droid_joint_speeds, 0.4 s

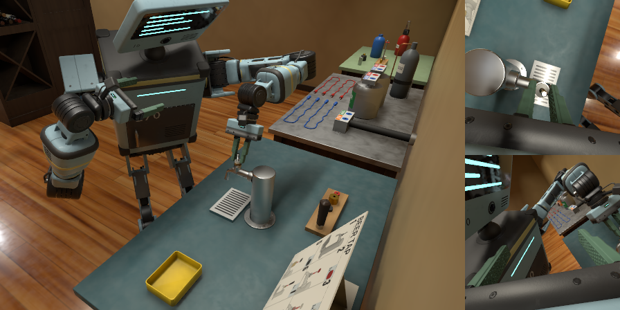R joints 77 18 -10 115 -53 88 -1, 355 -83 1201, -46 88 -7, 82 40 -40, 110. L joints 138 57 -106 129 -89 62 21, 440 172 975, 24 -31 -92, -79 -61 0, 21. Torso joints 400. Base. Camera 1204 -208 1533, -76 36 -54, 41 91 2

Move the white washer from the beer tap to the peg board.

[0.02, 0.01, -0.05, 0.00, -0.05, 0.00, 0.02, 0.00, 0.01, 0.00, 0.01, 0.00, 0.01, 0.02, 0.02, 0.90, 0.000, 0.000, 0.000, 0.000]
